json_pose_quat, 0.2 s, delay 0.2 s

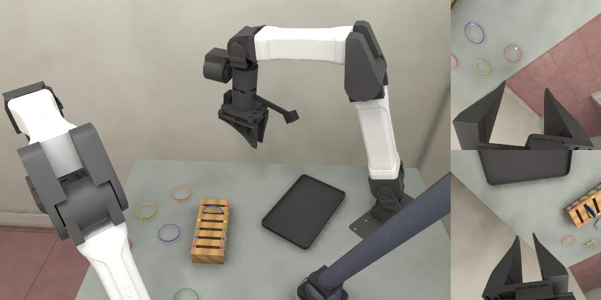R 350 -139 133, 2 4 -100, -35 94 3, 26. L 399 296 133, 4 0 -100, 1 100 0, 75. Camera -194 334 695, 64 -44 -63, -59 -80 -4
{"right": {"position": [0.350, -0.139, 0.133], "rotation": [0.013, -0.179, 0.984, 0.019], "gripper": 0.026}, "left": {"position": [0.399, 0.296, 0.133], "rotation": [0.018, 0.005, 1.000, -0.001], "gripper": 0.075}}

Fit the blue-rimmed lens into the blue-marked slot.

{"right": {"position": [0.324, -0.055, 0.122], "rotation": [0.028, -0.288, 0.957, 0.022]}}
